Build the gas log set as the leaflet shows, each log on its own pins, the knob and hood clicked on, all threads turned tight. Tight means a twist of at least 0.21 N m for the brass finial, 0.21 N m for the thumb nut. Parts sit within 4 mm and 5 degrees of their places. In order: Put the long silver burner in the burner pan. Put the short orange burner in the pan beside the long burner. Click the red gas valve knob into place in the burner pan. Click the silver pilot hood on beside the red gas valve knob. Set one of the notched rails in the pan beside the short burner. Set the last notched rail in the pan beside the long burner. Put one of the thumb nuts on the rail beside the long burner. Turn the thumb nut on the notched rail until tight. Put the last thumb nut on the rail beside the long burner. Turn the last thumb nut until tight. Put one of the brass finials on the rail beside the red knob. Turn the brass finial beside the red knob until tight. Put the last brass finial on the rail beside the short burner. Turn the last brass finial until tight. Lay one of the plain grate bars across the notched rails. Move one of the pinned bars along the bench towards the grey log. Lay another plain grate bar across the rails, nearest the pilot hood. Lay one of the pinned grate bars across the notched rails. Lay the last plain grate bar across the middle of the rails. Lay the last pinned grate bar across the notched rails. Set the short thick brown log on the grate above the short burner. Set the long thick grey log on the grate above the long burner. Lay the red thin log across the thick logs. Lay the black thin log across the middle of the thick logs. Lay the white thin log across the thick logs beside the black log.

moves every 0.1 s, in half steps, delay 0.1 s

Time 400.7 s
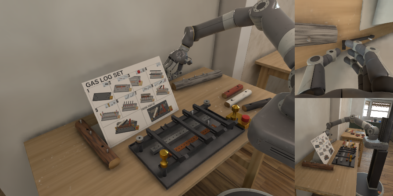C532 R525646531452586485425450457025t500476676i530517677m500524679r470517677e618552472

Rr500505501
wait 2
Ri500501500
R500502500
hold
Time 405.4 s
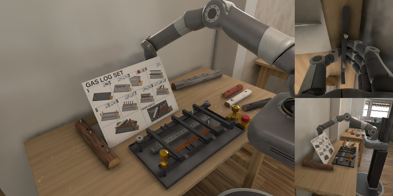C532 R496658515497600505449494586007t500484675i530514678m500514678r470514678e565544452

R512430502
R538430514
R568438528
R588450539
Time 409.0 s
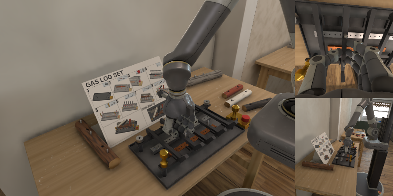C532 R521641401505600504581493559007t500484675i530514678m500515678r470514678e577493395

R501498502
hold
hold
R500500500499500498500
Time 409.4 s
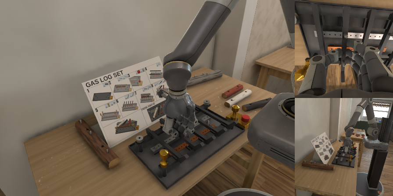C532 R521641401505600504581494559007t500484675i530514678m500515678r470514678e577493395

R499504503498500496500
R495506504498500494500
R495506504498500494500
R499508503t500535480m500477489
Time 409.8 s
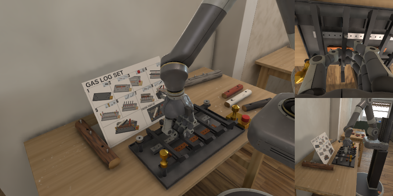C532 R521643402509600503580491559007t500484675i530514678m500515678r470514678e574495397

R501508502
R500508500
R500508500
R500506500
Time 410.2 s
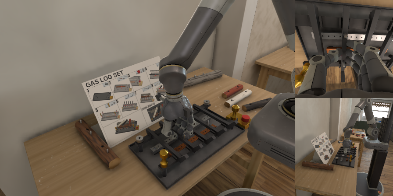C532 R521645402509600503580491559007t500484675i530514678m500514678r470514678e572496398

hold
hold
R498500501t500525488i500483493m500484493r500483493
R496498502t500508497i500495498m500495498r500495498
R496496502500500500500t500499500i500501500m500501500r500501500
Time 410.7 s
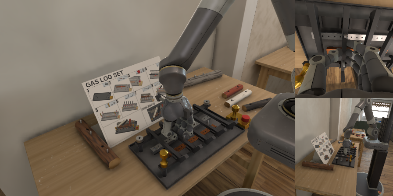C532 R520645402509600503580491559007t500484675i530515678m500515678r470515678e572496398

Rt500498500i500502500m500502500r500502500
R498498501t500497500i500503500m500503500r500503500
Rt500497500i500503500m500503500
Rr500502500
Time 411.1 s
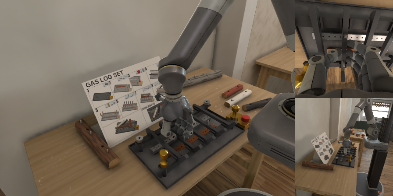C532 R520645402509600503580491559014t500481675i530518679m500518678r470518679e572496398

Rt500499500i500503500r500503500
R500486500t500499500
R500466500t500499500r500501499
R488448498t500498501m500501500
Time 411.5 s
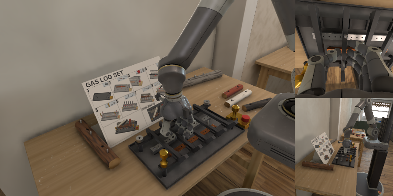C532 R520643402509600503580491559017t500479675i530521679m500520678r470521679e575495397

R472436494t500498501m500502500r500501500
R437448489500498500500t500489500i500509499m500510500r500510500
R401476485499498503500t500482500i500517499m500518500r500518500
R378500483499498503500t500479500i500520500m500520500r500520500
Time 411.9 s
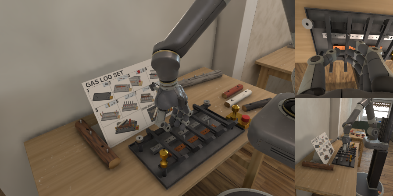C532 R510631400508600503580492559028t500474676i530525678m500525678r470525678e573495395

R371510482499496503500t500485500i500514500e416552517
R373514481500496504500r500507500
R373516481
R372518479500498504500
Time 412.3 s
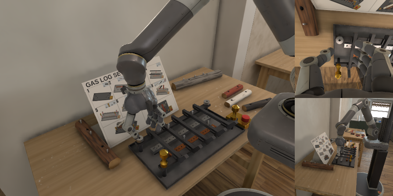C532 R481633396507600502579493561062t500457676i530541678m500542678r470541678e554508397

R373518481500496506500
R392532484
R417554489500498506500
R445558492
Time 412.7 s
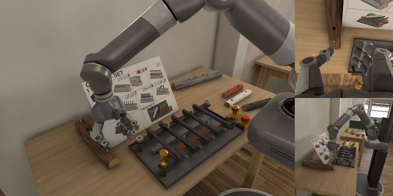C532 R456639392505600503578495563063t500456676i530542678m500542678r470542678e538525395

R469544498
R487524499
hold
hold
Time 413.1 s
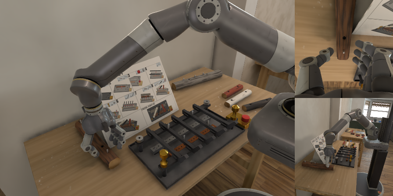C532 R450648391503600503578496563063t500456676i530542678m500542678r470542678e534531394

hold
hold
R502518499e496510510
R504536498e492518512
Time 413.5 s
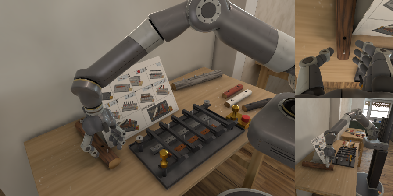C532 R450648391503600503578496563063t500456676i530542678m500542678r470542678e534532395

R504544500499500498500e489522505
R502540499
R500526500
R501512502t500504500i500496500m500495500r500496500
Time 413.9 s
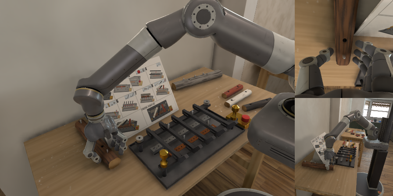C532 R450657391504600502577496563063t500456676i530542678m500542678r470542678e532536396

Rt500505500i500495500r500495500
R500500500t500505500i500495500m500495500r500495500
Rt500505500i500495500m500494500r500495500
Rt500505500i500495500m500494500r500495500
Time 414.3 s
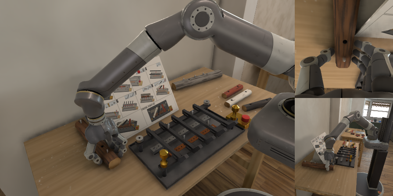C532 R450658391503600502577496563054t500460676i530537678m500538678r470537678e531537396

R502500499t500505500i500499500m500499500r500499500
Rt500505499i500498499m500498499r500498499
Rt500515496i500494498m500493498r500493498
Rt500523493i500488497m500487497r500488497
Rt500524492i500487497m500486497r500487497
R506498489t500524492i500487497r500486497
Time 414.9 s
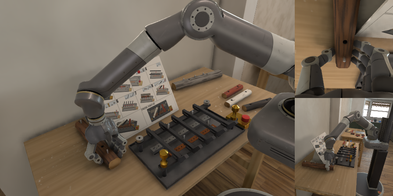C532 R450658391503600502577496563048t500463676i530535678m500535678r470535678e531536396

R513498475m500486497
R524496460t500524493
R531498448
R535498444
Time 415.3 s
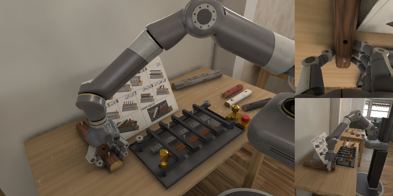C532 R454658384504600502577496563048t500464675i530535678m500535678r470535678e533532392

R535498444
R535498444
R533498449
R525498461
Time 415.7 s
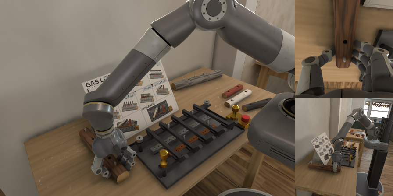C532 R462658372503600502577496563048t500464675i530535678m500535678r470535678e536527386

R516498476
R508498488
Rt500518495i500490498m500489498r500490498
Rt500506499i500497500m500496500r500497500
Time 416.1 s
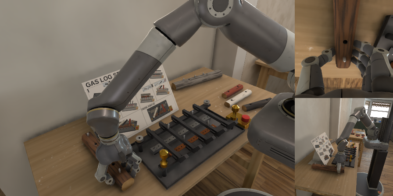C532 R465658367503600503577496563048t500464675i530535678m500535678r470535678e536526385

Rt500499500i500501500m500501500r500501500
Rt500498500i500502500m500502500r500502500
R501498502t500497500i500503500m500503500r500503500
Rt500497500i500504500m500504500r500504500
Rt500493500i500506500m500506500r500506500
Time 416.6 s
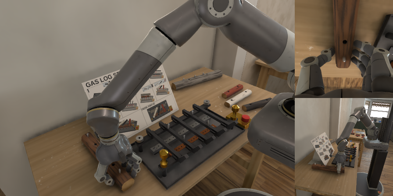C532 R465658367503600502577496563054t500460676i530538678m500538678r470538678e536526385

Rt500494500
R491500510t500496500
R478500526e495512519
R466500544
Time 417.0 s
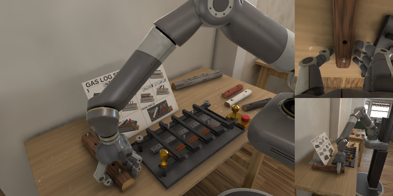C532 R463657369503600502578496563064t500455676i530543678m500543678r470543678e536527386

R455500558
R448498563
R448498563
R458500554
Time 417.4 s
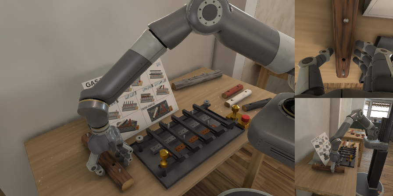C532 R453657382504600502577496563065t500455676i530543678m500543678r470543678e532535392

R469500541
R483500522
R494500507
hold
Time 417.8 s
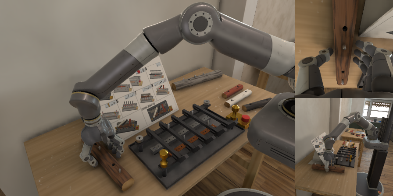C532 R447657389504600502577496563065t500455676i530543678m500543678r470543678e530539394

hold
R499500498501498502500t500502500i500499500m500498500r500498500
Rt500503500
R499500498t500510499i500495500m500495499r500495500
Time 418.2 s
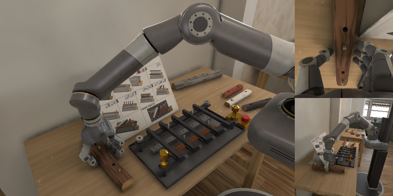C532 R447657389503600503577496564064t500455676i530543678m500543678r470543678e530539393

Rt500503500i500498500m500498500r500498500
Rt500511498i500493499m500493499r500493499
Rt500504500i500495500m500495500r500495500
Rm500495500r500495500
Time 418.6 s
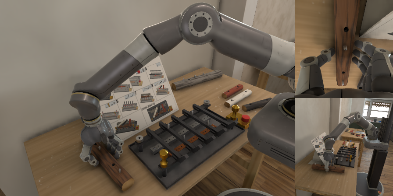C532 R447658389503600503577496564051t500463675i530538677m500537678r470537678e530539393

Ri500500501m500499500r500499500
Rt500513497i500495499m500494499r500494499
Rt500524493i500489497m500488497r500489497
Rt500528490i500486496m500485496r500485496
Rt500527491i500486497
Rt500528491i500485497m500484497r500484497
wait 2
R503486501498498501500
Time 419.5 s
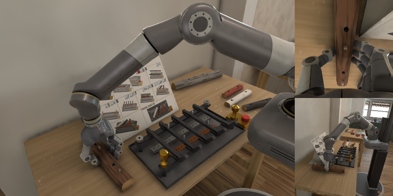C532 R447657389503600503577496564047t500465675i530535678m500535678r470535678e530539393

R506470504498496501500
R512446508501490502500
R522426511500480500500e532448515
R536410513500470500500e544436523
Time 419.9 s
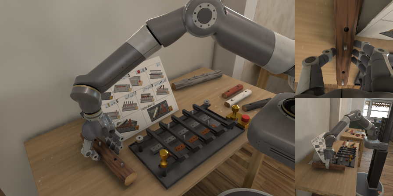C532 R449650390502600502573497569047t500465675i530536678m500535678r470535678e533534394

R550404521498460501500
R566414524498446501500
R583432528499434498500
R599456530499424498500
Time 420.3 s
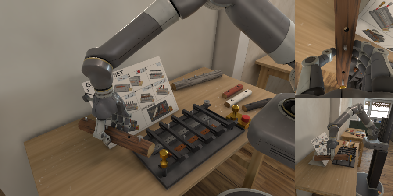C532 R464630395500600503537498593047t500465675i530535678m500535678r470535678e550513401

R612474529500420500500
R617486527500420500500
R618490523499422498500
R618494518501424497500e585454512
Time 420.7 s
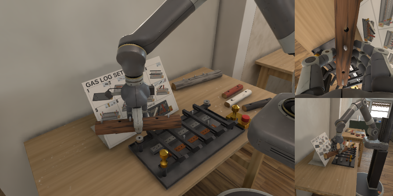C532 R489627401498600502476497597047t500465675i530536678m500535678r470535678e570499406

R618496514501432497500
R618496512501454497500
R617498510499474498500
R613498505499490498500
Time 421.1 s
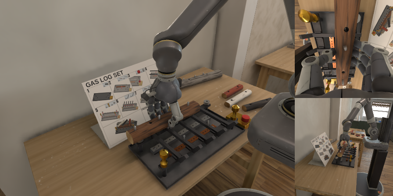C532 R515627404497600503442496581047t500465675i530535678m500535678r470535678e589490402

R607498503
R590502502
R570508501
R548508500
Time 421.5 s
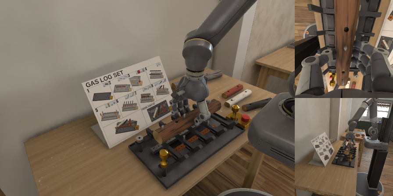C532 R534628405497600503441496581047t500465675i530535678m500535678r470535678e600485393

R530506499
R513502501
R503498501
hold
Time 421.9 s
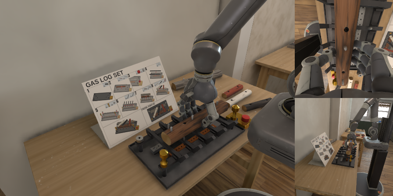C532 R540629405498600502441497581047t500465675i530536678m500535678r470535678e603485389

hold
R499500498
R501504497502500499500
R501506497503500501500
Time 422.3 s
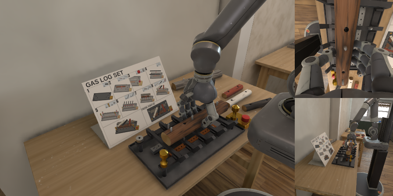C532 R540630405498600503441497581047t500465675i530535678m500535678r470535678e603485390

R501506497503500501500
R501508497503500501500
R499508498
R501508497
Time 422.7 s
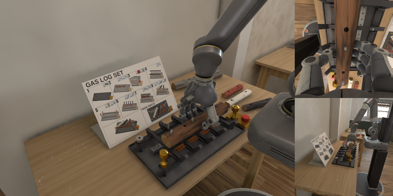C532 R540632404497600505441495581047t500465675i530535678m500535678r470535678e601485391

R502508499
R500508500
R500508500
R500508500
